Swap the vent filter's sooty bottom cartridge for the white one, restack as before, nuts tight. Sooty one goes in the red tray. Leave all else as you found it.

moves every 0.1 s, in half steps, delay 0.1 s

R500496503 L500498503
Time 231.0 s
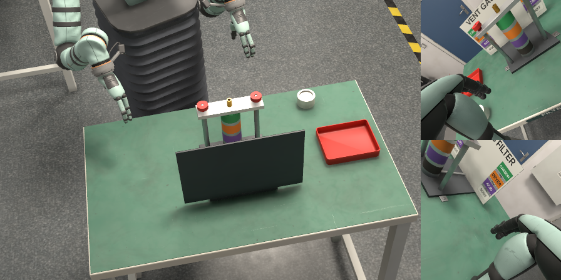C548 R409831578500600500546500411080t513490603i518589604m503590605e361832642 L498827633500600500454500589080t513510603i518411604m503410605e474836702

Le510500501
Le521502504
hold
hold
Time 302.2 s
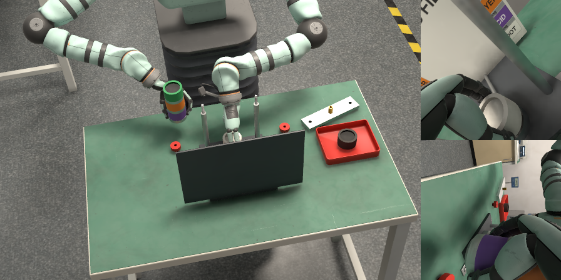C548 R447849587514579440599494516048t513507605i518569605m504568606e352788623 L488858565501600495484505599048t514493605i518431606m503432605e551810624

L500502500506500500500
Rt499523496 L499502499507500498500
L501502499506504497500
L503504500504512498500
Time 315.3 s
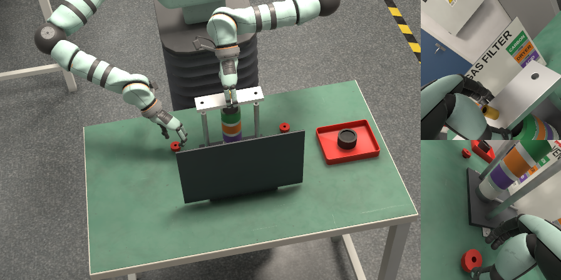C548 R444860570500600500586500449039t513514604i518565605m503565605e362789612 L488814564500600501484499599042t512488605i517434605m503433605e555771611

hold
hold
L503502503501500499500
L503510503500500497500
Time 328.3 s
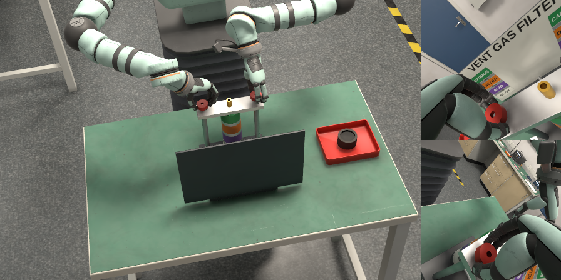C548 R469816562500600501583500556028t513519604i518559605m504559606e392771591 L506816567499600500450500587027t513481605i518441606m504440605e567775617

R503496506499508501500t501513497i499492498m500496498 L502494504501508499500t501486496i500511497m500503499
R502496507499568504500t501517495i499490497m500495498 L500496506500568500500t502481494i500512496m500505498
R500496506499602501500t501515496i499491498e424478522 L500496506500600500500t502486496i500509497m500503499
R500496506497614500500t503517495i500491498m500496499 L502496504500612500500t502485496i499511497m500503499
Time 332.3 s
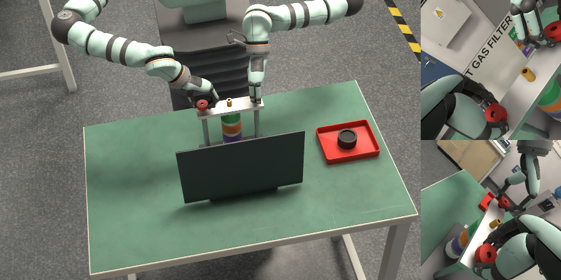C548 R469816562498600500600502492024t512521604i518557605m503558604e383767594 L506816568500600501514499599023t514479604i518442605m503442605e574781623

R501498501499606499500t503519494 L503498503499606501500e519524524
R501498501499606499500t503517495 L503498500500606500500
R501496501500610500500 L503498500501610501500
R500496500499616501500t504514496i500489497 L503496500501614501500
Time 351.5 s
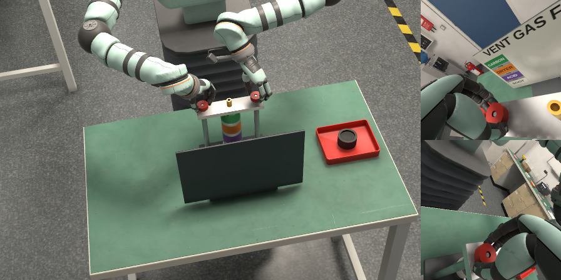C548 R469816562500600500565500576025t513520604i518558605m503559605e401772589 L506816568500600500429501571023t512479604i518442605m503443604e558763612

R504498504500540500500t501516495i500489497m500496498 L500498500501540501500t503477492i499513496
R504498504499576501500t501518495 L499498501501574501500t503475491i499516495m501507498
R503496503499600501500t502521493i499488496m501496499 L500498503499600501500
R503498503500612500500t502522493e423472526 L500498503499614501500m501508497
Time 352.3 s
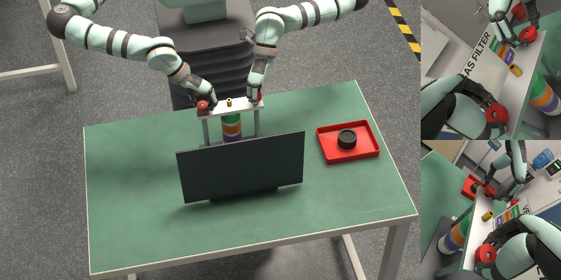C548 R469817562498600500592502462023t512522604i518556605m503558604e381763595 L506817568501600501545499590023t513478604i517442605m503443604e578780626

R501498501499610499500t504519495i499489497m501495499 L501498501500612500500t501486496i500509498m501504499e490524499
R500498500497616500500t504515496i499491498m501496499 L501498501499616499500t501489497i500507498m501503499
R500498500499620501500t504510498i499493499m500497500 L500500503497618500500t500492499i500505499m500502500
R500498500499618501500t503507499i499495499m500498500 L500498503500618500500t500494499i500505499
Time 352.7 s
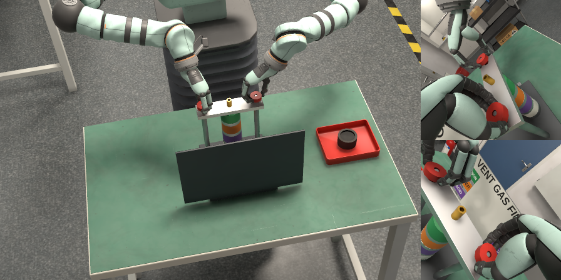C548 R469817562500600501532501405023t512522604i519557605m504558605e387756593 L506817568501600500597500526023t513478604i517441605m504443605e577784627

R500498500499608501500t501503499i499497499m500499499 L500498503500610500500t500497500i500502500m500501500
R500498500497592503500t499500500i500499500m500500499 L500500503499592499500t500500499i500501500m501500500
R500498503499532504500t499499500i500501500m500501500 L499498504499530499500t500501500i500499500m501499500
R502496504500458503500t499499500i500502500m500502500 L499498504499458499500t500502500i500499500m500498500
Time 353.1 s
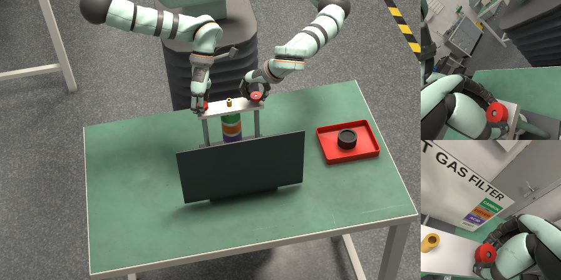C548 R470817561500600500463500407026t512520604i518558606m503559605e407748590 L506817567499600500590501456026t513480604i517440605m503442605e564782617

R499496504501412501500t499499500i500502500m500503501 L499498504500410497500t500502500i500498500
R497496506501392499500t500495500i500504500m500505500 L499496504500390500500t500505500i500496500m500496500
R496498504501382499500t500493500i500505500m500505500 L497496503499382501500i500495500m500496500
R496498502500380500500t500495500m500504500 L499496501499382501500e546488533
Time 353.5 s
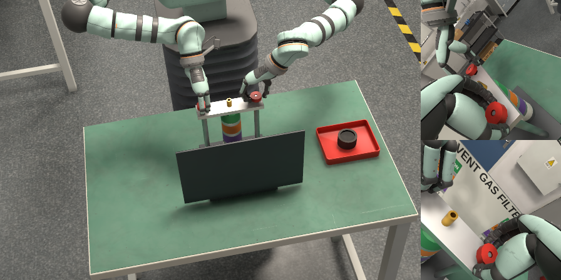C548 R470817562499600501528501404033t512517605i518562606m503564605e393755591 L507817568501600500598499522033t513483604i517437605m503438605e574784624

R497496500499384499500t500498500m500501500 L499496501499386501500i501500500
R499496499500390497500i499500500m500499500 L499496501499390501500i500501500
R500496497501390499500t501501500m500498500e493544502 L499496501499390501500
R499496499501384499500m500499500 L499498501500386503500t500499500i500501500m500501500
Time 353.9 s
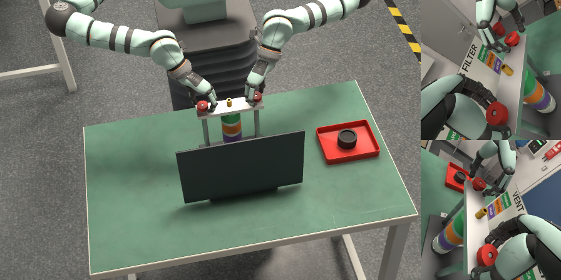C548 R469817562498600500591502458038t512514605i518564605m503565605e380761595 L507817568501600500547499588036t513485604i518435605m503436605e580779628

R499496501503382497500t501505500i500495500m500495500 L499496501499382501500t500495500i500505500m500505500
R499496501501382496500t500505500 L499496501500380500500i500505500
R499496501500388497500t500505500i500494500m500495500 L500496503500390500500i500506500m500505500
R500498503500402500500t500504500i500494500m500495500 L500496503499404499500t499496500i500506500m500506500
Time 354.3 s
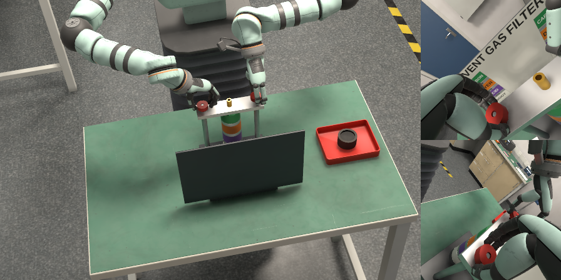C548 R469817562500600500590500544030t513518605i518560606m503561605e388772592 L506817567499600500462499593029t513482604i517440606m503440605e570772619

R502496504500432500500t500499500i500494500m500495500 L502494504499432499500t500501500i500506500m500505500
R503496503499470501500i500499500m500495500 L502494504500470497500i500501500m500506500
Rt499507499i500495499m500498500 L500496503501492499500t502492499i500505499m500502499
R500496503499500501500t500519495i500489496m500497498 L499496504t503480495i500511496m500504497
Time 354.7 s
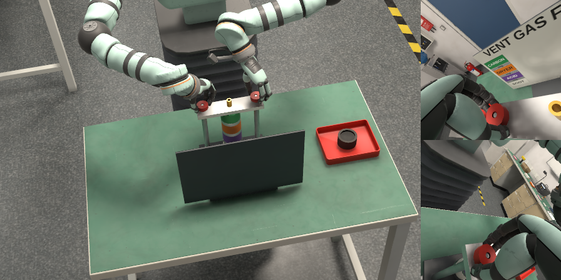C548 R469817562500600500565500576027t514517605i518557606m503556606e401773589 L507817567500600499429501571026t512483605i518443606m503445606e559762613

Rt501523494i499486496m500496498 Lt503472491i499517494m500507496
R499496504500514500500t502523493i499486495m501495497 L499496504500516500500t504471489i499519493m500509496e514522505
R499496504500538500500m501494498 L499496504500540500500t504471489i499520492m501510496
R500496506500552500500i499485495 L500496506500554500500
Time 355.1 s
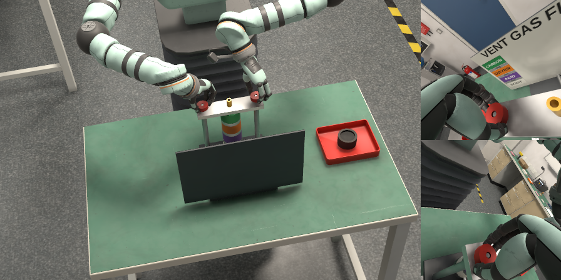C548 R469817562500600500571500570024t512519604i518556605m503556605e399773589 L506817568500600500436500577022t512479604i518444605m503445605e560764613

R500496506500554500500t504523493i499484495m500493498 L499496504500558500500
R500496506500554500500t505527491i499483494m500492497 L499496504500558500500
R500496506500554500500t505529489i500481493 L499496504500558500500
R500496506500556500500t506531488i500480492e468484511 L499496504500560500500
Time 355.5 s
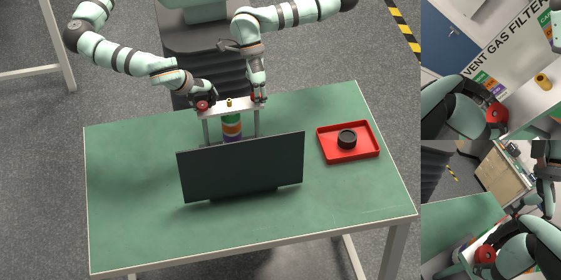C548 R469817562499600500593500536023t512519605i517555605m503556605e390773592 L506817568500600500474500597022t512479604i519444605m504445605e569773618

R500496506500556500500m501491496 L499496504500560500500
R500496506499554499500m501491497 L499496504500558500500
R500496506499554499500 L499496504500558500500
R500496506500556500500 L499496504500560500500
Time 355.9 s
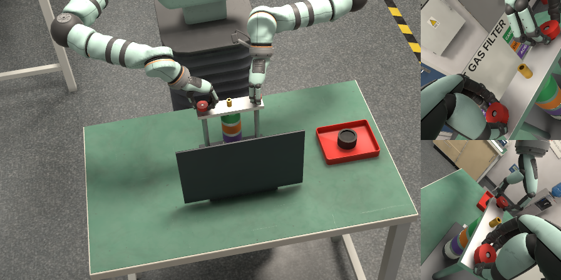C548 R469817562500600500600500495023t511520604i520555605m504556605e382769594 L506817567500600500518500598022t511479604i519444605m504445605e577778624

R500496506500556500500 L499496504500560500500
R500496506500554500500t508530488 L499496504500558500500
R500496506500554500500 L499494504499558499500t505471489
R502496507499556501500 L499496504499558499500
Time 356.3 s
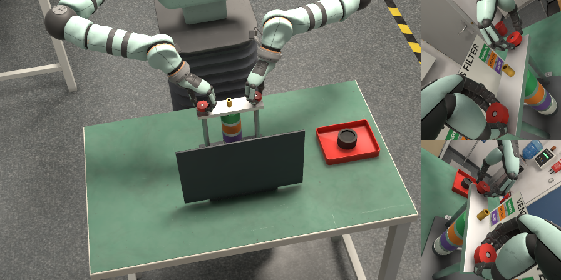C548 R469817562500600500590500455023t511520604i520555605m504556605e379763596 L506817567500600500559500581022t511479604i519444605m504445605e580780628

R503496506499556501500 L499496504500560500500
R503496506500554500500 L499494504500560500500e486518492
R503496506500554500500t509530488 L499494504500558500500
R502496504499556501500 L499496504499558499500
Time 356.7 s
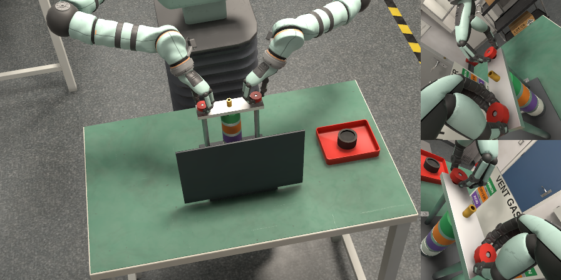C548 R469817562500600500564500423023t512520604i520555605m504556605e382760595 L506817567500600500588500547022t512480604i519444605m504445605e580782628

R500496503499556501500t505528489i497480492m500489496 L499496504499560499500
R500496503499556501500 L499496504500560500500
R500496503499556501500 L499496504500558500500
R499496504500556500500t501526489 L500494506499558499500
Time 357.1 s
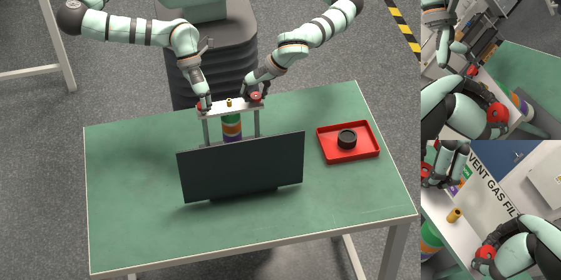C548 R470817562500600500527500404020t518523604i518555605m503556605e389757592 L506817567499600500600501504022t512480604i519444605m504446605e574784624

R499496504500556500500 L500494506499558499500
R499496504499556501500 L499496504499558499500
R499496504499554501500 L499494504499558499500
R499494504499540501500t500526490m501489495 L500494506500542500500
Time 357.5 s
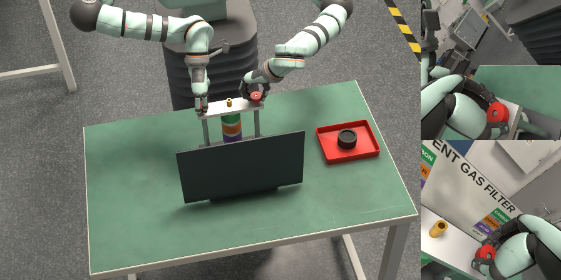C548 R470817561500600500486500401020t518523604i518555605m503557605e400753590 L506817567500600500592500461022t513479604i519444605m504446605e565782618

R499494504499520501500 L502494504500518500500
hold
L500494506
Rt501525491i499481493 Lt502473490m500508497
R497494506501498501500t500512496i499491497m500494498 Lt501486497i498510498m500504499
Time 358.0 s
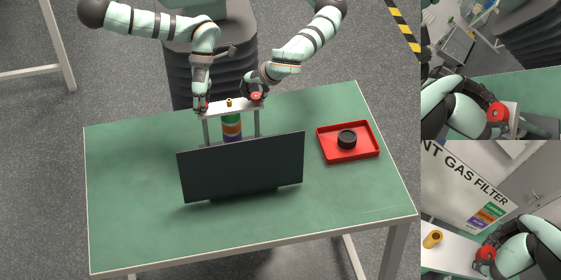C548 R470817561500600500473500404020t516523604i518554605m504557605e405750589 L506817567499600500586500448022t514479604i519444605m504446605e561781615

R497494506501494501500t501500500i499500500m500500501 L500494506499494499500t501500500i500499500m501500500
R499494504499494501500t500499500i499501500m500501500 L500492506499492499500t500501500m500499500
R499494504499492501500t500498500i500501500m500501500 L500494503500492500500t500501500i501499500m500499500
R499494504500492500500t500498500i500501500m500502499 L500494503500492500500t500501500i500498500m500498500
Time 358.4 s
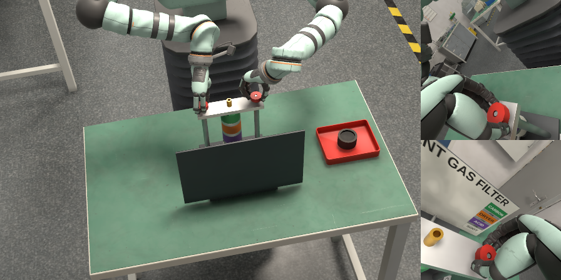C548 R470817561500600500477500403024t516521604i518557606m503559606e404751590 L506816567500600499588500452026t514482605i519442606m504444606e562781616

R497494503500492500500t500497500i500502500m500503500 L500496503500492500500t500502500i500497500m500497500
R499486501t498492500i500509499m500509499 L500488503500494500500t500508499i499492499m500490499
R500474503500498500500t498487500i499516499m500513500 L500474503t500513500i499487500m500486500
R497460503500498500500t497484500i499517499m500515499 L503460506500496500500t499514500i499485500m500484500
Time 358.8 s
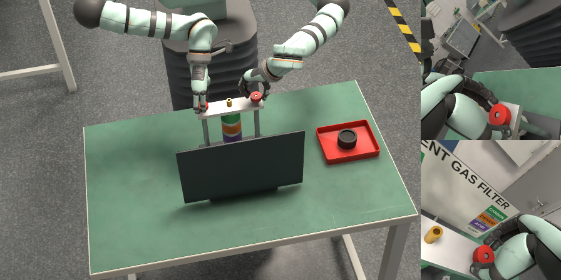C548 R470815562500600500482500402036t516516604i518563605m503565605e402751590 L506815567500600499590500456037t514487604i519436605m504437605e563781616

R490450505500494500500t498492500i499506500m500506500 L506450508500494500500t499506500i499494500m500492500
R471454511500480500500t498499500i500499500m500499500 L523454519500482500500t499500500i499500500m500499500
R441470519500464500500t499497500i500502500m500502500 L549468533500464500500t500503500i500497500m500496500
R420482523500450500500t499491500i500509500m500509500 L566482546501450501500t500509500i500490500m500490500
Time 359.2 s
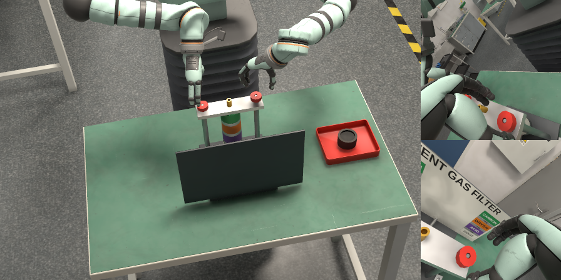C548 R465806563500600500493500400055t513506604i518573605m503573605e396746592 L510806570500600499594500466055t513495605i518427606m504427605e568776618

R409488527500442500500t500485499i500514500m500515500 L575490552501442501500t500514499i500485499m500485500
R412490527501444501500t500487499i500512499m500513500 L575492552500442500500t500512499m500488500
R420492523501448501500m500507500 L569492546500448500500i500494499
R440494517500460500500 L553494534501462501500
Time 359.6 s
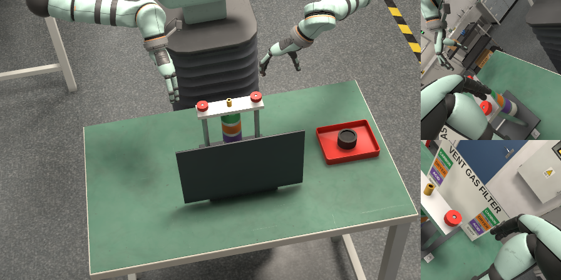C548 R446804568500600500533500406080t513491604i518588605m503588605e369750604 L526804581500600499600500508080t513509604i518412605m504412606e588776636

R461496510500474500500 L535496522503476500500
R480498503501488501500 L517498511503488500500
hold
R497498500500500500500
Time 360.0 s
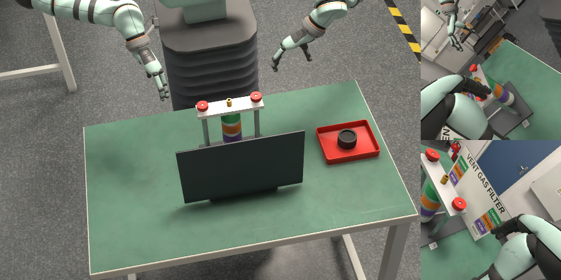C548 R439803570500600500549500413080t513490603i518588605m503589605e358751614 L532803585500600500597500524080t513510603i518412605m504411606e596773647

L500498503500500500500
R499496504 L499496504
hold
hold
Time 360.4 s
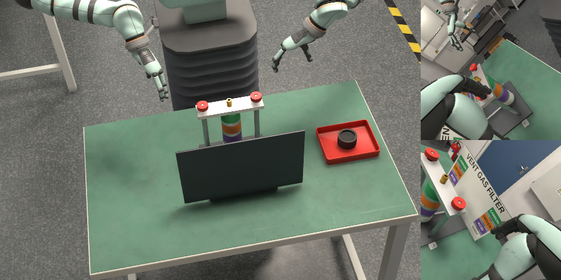C548 R439803569500600499549500413080t513489603i518588605m503589605e357750615 L532803585500600500597500524080t513510603i518412605m504411606e596773647

hold
hold
R499498501
hold
